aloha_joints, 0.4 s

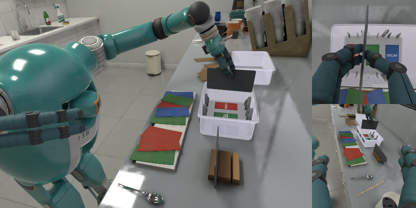R joints 26 58 57 130 127 -87 66, 308 -273 294, 41 87 -29, 91 -34 25, 126, tips 0 -75 146, 12 74 147, -12 74 147. L joints 97 70 -53 100 -106 90 -42, 606 249 174, 50 4 -87, -3 -100 -6, 0, tips 0 7 144, 12 -7 146, -12 -7 146. Torso joints 439. Base. Camera 575 -499 482, -28 81 -51, 96 29 -8
[1.699, 1.216, -0.927, 1.737, -1.850, 1.565, -0.731, 0.00, 0.000, 0.007, 0.144, 0.012, -0.007, 0.146, -0.012, -0.007, 0.146, 0.456, 1.019, 0.999, 2.271, 2.221, -1.523, 1.149, 1.00, 0.000, -0.075, 0.146, 0.012, 0.074, 0.147, -0.012, 0.074, 0.147, 0.439, 0.000, 0.000, 0.000]

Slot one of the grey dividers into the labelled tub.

[1.697, 1.232, -0.933, 1.736, -1.863, 1.589, -0.686, 0.00, 0.000, -0.014, 0.132, 0.012, 0.010, 0.138, -0.012, 0.009, 0.138, 0.456, 1.019, 0.999, 2.271, 2.221, -1.523, 1.149, 1.00, 0.000, -0.075, 0.146, 0.012, 0.074, 0.147, -0.012, 0.074, 0.147, 0.439, 0.000, 0.000, 0.000]
